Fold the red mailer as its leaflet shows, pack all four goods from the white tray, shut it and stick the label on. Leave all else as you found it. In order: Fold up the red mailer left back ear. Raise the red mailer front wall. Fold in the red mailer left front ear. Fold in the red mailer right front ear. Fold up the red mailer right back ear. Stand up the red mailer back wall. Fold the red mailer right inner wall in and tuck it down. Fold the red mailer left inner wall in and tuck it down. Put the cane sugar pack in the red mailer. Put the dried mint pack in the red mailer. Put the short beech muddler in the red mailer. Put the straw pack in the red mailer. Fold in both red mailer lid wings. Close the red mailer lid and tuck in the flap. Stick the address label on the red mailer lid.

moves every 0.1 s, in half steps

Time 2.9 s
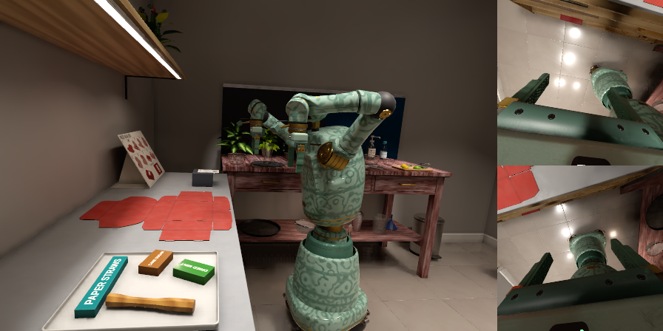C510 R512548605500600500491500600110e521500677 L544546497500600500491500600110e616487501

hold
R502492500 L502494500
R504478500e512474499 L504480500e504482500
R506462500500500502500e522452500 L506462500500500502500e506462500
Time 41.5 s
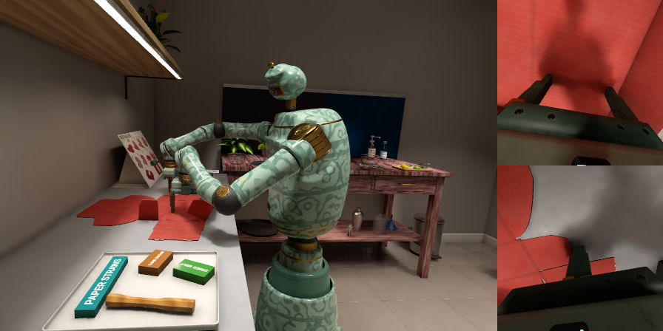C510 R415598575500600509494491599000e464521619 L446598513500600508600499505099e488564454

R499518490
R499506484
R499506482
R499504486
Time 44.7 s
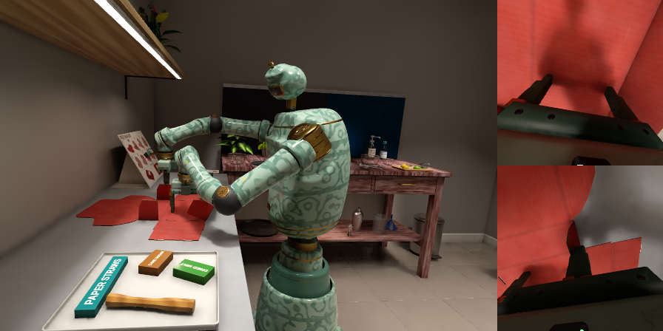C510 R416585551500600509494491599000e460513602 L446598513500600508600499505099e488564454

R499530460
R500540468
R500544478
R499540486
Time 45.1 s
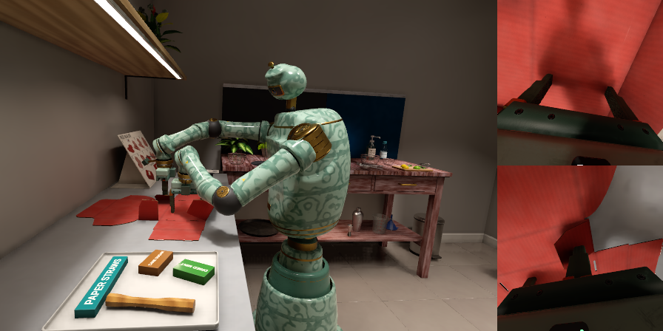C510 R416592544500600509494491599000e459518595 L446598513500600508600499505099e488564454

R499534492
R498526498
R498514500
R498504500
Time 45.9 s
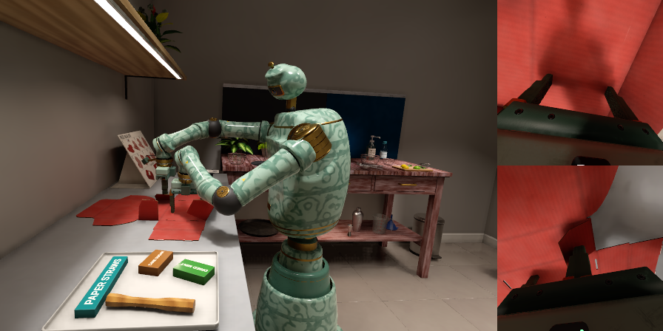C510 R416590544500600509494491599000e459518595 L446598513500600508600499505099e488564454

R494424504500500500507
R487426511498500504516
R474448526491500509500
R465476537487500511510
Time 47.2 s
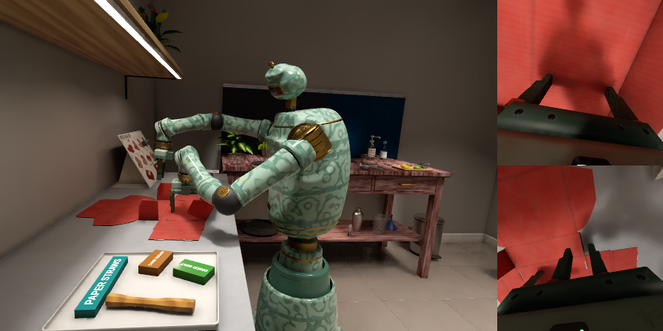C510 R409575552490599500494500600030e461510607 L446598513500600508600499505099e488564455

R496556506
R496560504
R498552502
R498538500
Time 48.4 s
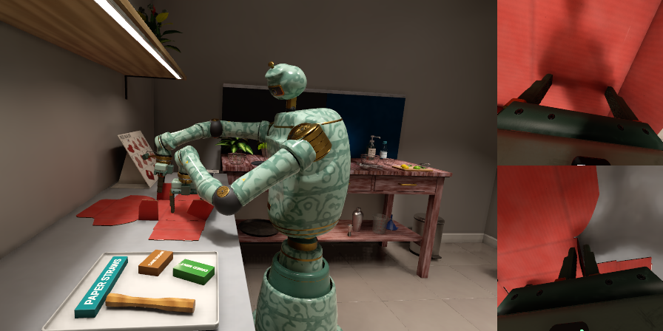C510 R408589553490599499494500600014e461518606 L446598513500600508600499505099e488564454

R498502500
R498502500500500498497
hold
R498502504502500500497
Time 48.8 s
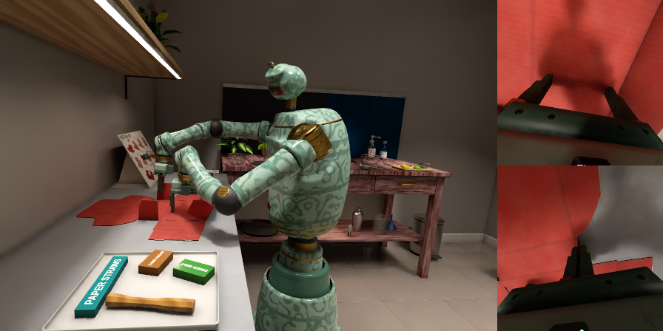C510 R408589552490600499494500600003e461519606 L446598513500600508600499505099e488564455

hold
R498502506502500500500
R502498506502500500504
R508492505502500502500
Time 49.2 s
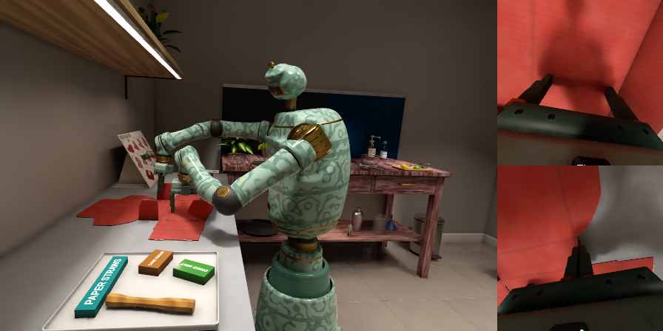C510 R409589552490599498494501600002e461518607 L446598513500600508600499505099e488564455

R518484505502500502500
R526478504502498502500
R534476503502498502500
R542476501502498502504
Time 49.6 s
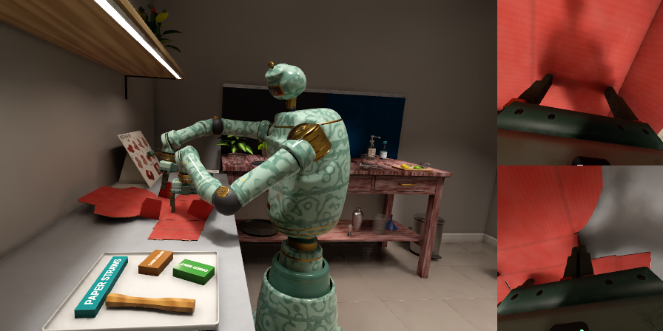C510 R412586553486599499495500600003e462515612 L446598513500600508600499504099e488564455

R548480500500498502500
R552488500500498502500
R554498500500496502500
R556506500502496502500
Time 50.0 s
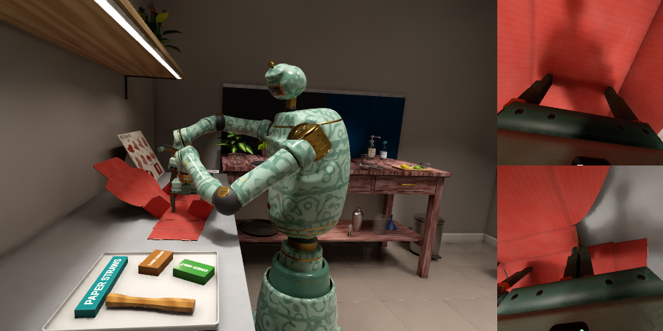C510 R421582553480598499495500600003e464511618 L446598513500600508600499503099e488564455

R554516498502498500500
R550522500500498500500
R544528499500498500500e503500508
R540532499500498500500
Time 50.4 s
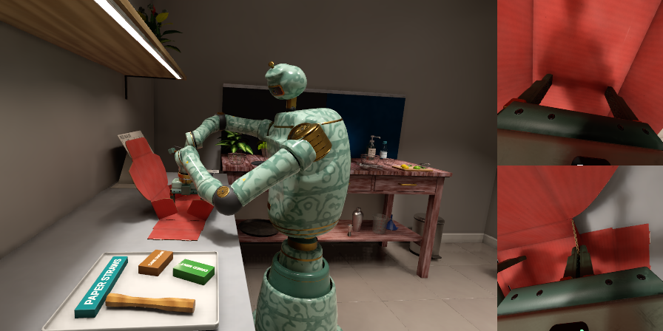C510 R431584554475597499495500600003e466510621 L446598513500600508600499503099e488565455

R534532499500498500500
R528532498
R520528498500498498500
R514524497
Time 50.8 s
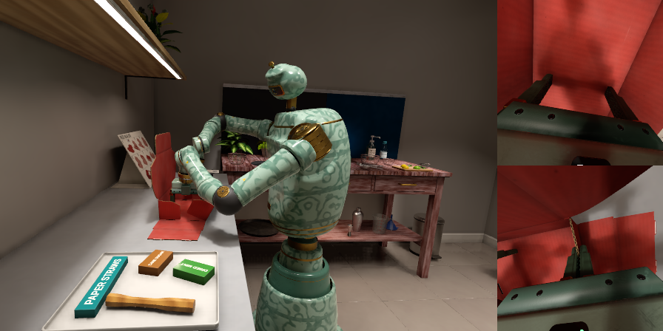C510 R437588554472596499495499600003e466511622 L446598513500600508600499503099e488565455

R508518499
hold
hold
R500510498500500498490 L500502498
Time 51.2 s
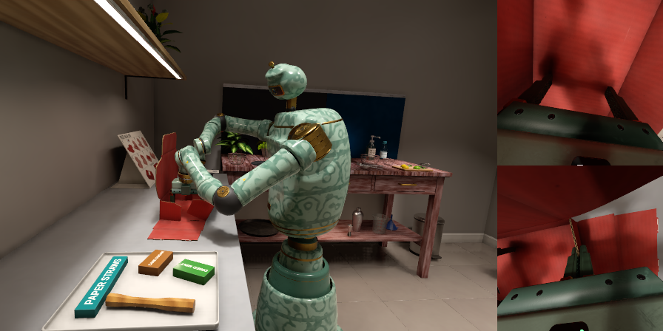C510 R438590554472596499494499600002e466512622 L446598513500600508600499503099e488565455

L500478498
L500444498
L502416498
L507406490500498500500e468426475
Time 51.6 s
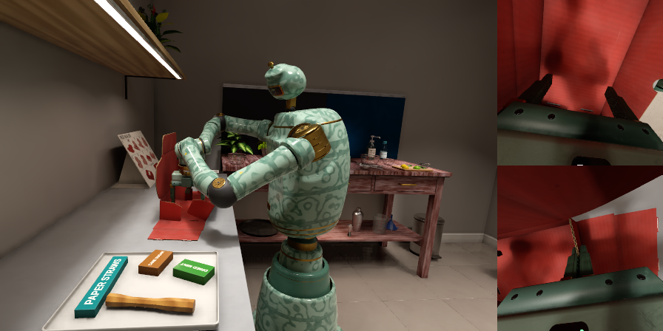C510 R438590554472596499495499600002e466511622 L446590513501600508600499505100e484556452

L518410479498496502505e477426466
L541436459494490506500e494438443
L563464439489484511508e514452423
L574488426489482513500e527464416
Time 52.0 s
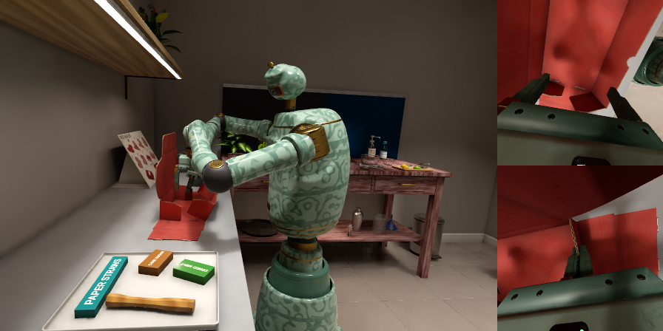C510 R438590554472596499495499600002e466511622 L454573505494600504599505512109e483543440

L570502427489482511500e532474424
L550534452491488507500e532510452
L524560476e529544482
L497558492498498500500e520550500
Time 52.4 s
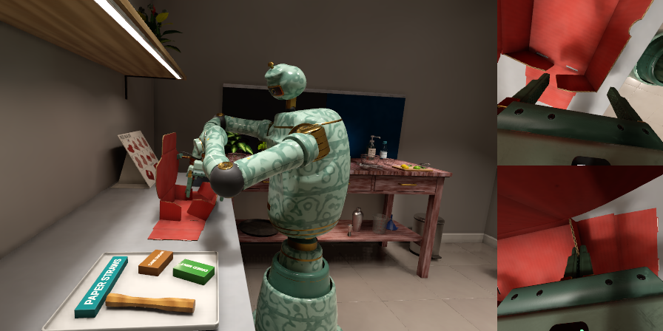C510 R438590554472596499495499600002e466511622 L465579495488599497597513520109e490545429

L476534496e509532509
L464508499e499514512
L460496499
L464500499
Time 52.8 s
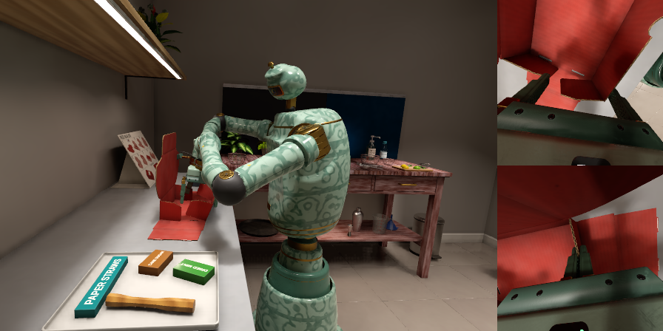C510 R438590554472596499495499600002e466511621 L459583494488599497597512520109e490549431

L472510498
L486522499
L494526500
L498524500
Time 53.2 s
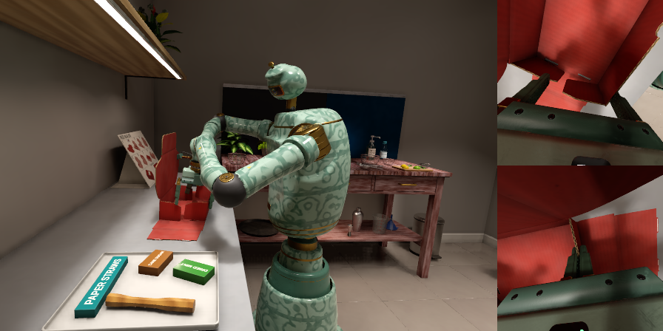C510 R438590554472596499495499600002e466512621 L455584494487599497597514520109e490551433

R502510498498498498520
hold
R498506500
R498500500500500498500
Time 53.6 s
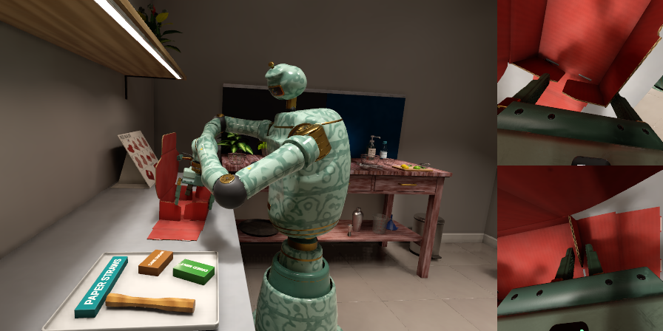C510 R438591554473596498494500600022e466512622 L455585494484599496596516521109e491552433

R498498500
R502482500
R508462501
R514444503
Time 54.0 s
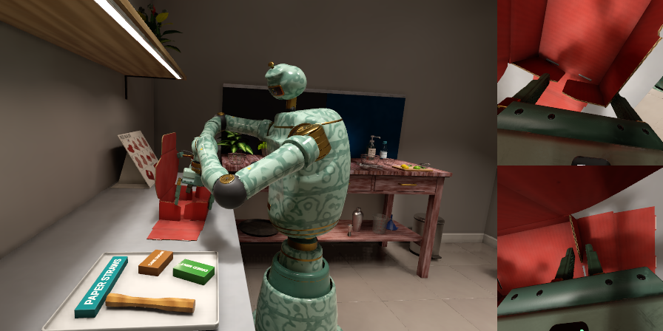C510 R439587554473596498494500600022e466510623 L455585494484599496596517521109e491552433

R515436509502500496490
R511440539505500486500
R506450573508500475494
R501464594508502469500
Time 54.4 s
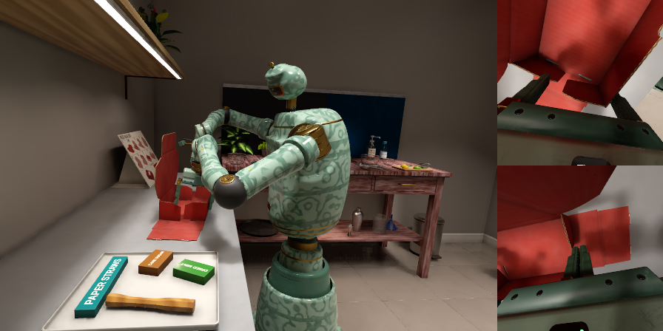C510 R442575560479598501494498600002e471502629 L455585494484599496596517520109e491552433

R498478602508502469495
R496502604508500477500
R494524602505500484500
R495540592
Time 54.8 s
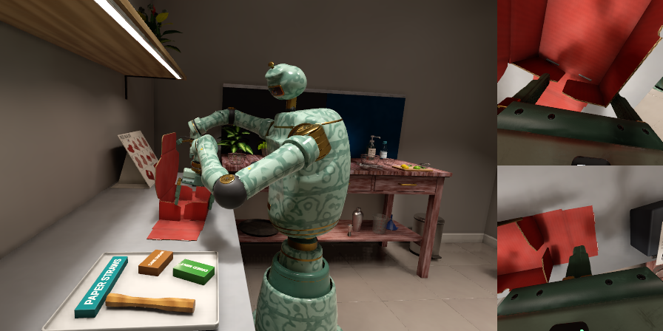C510 R442573584498600506494494600000e479504641 L455585494484599496596517521109e491552433

R496544578
R495536558502500498500
R495526538
R497514518
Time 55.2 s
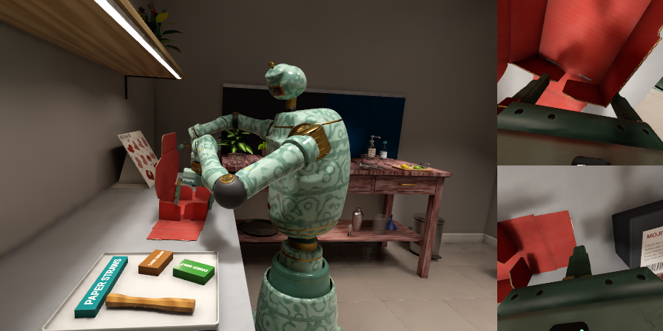C510 R441580596500600507494493600000e484509649 L455585494484599496596517521109e491552433

hold
hold
hold
hold
R500520500500502500500 L502520500
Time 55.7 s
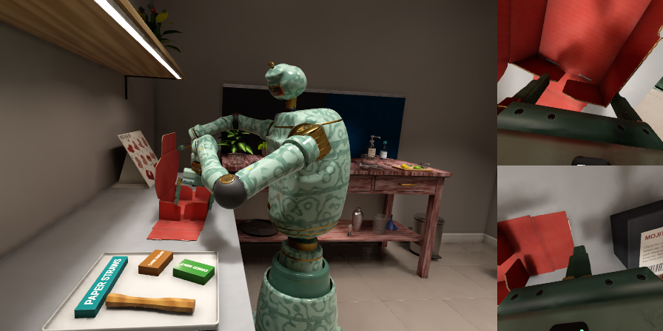C510 R441581597500600507494493600000e485509649 L455585494484599496596517521109e491552433

R504542502
R508562503500504500500 L500522500
R508570501
R506562498
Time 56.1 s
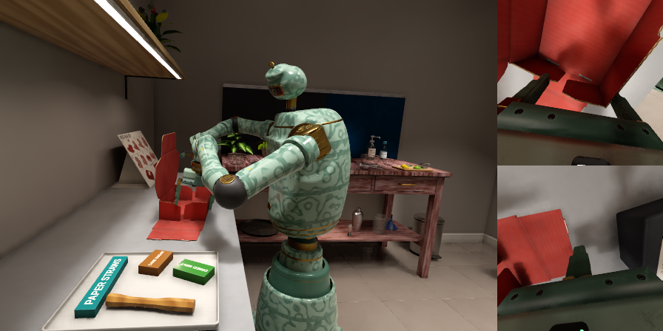C510 R443593598500600507496493600000e484515649 L455585494483598496596517521109e491552433

R500546496
R499524490 L502522500
R497508484
R497504486
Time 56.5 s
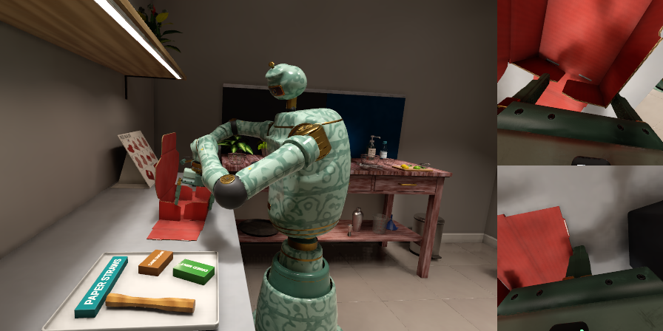C510 R444598597500600507496493600000e483517648 L455585494483598496596518521109e491552433

R497502490
R497500492
R496498494
R496496494
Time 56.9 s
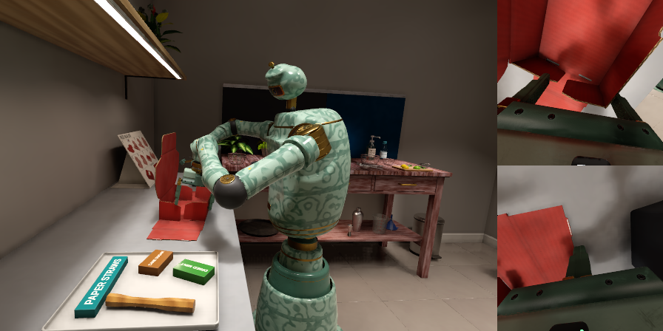C510 R444598596500600508496492600000e482517647 L455585494483598496596518521109e491552433

R496492494
R497484492
R497472490
R497460484
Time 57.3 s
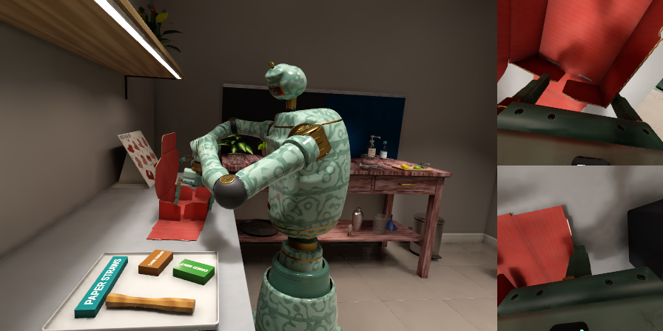C510 R444595595500600508496492600000e482516647 L455585494483598496596518521109e491552433

R498450478
R499446466
R497446456 L502522500
R498450452
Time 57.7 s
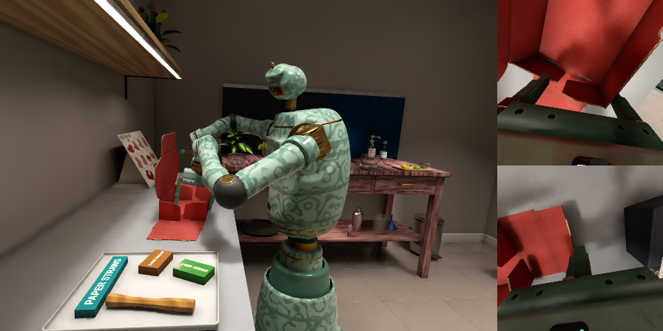C510 R444586591500600508496492600000e481510645 L455585494483598496596518521109e491552433

R497460458
R496498498
R495538540
R495562558e525534534
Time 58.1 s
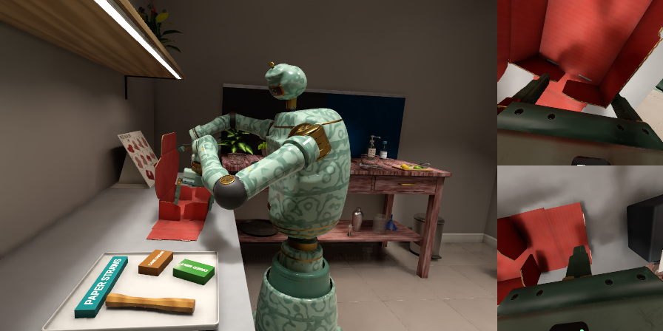C510 R444583589500600507496493600000e481510645 L455585494483598496596518521109e491552433

R496564550e520532526
R498560528e509526513
R497550510
R498532502
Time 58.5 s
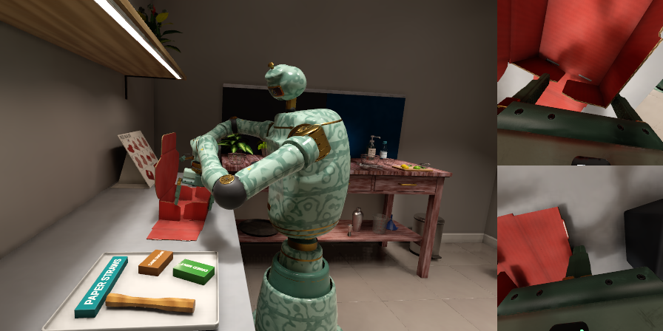C510 R444596596500600507496493600000e483516648 L455585494483598496596518521109e491552433

hold
hold
hold
hold
R498502494 L500522500
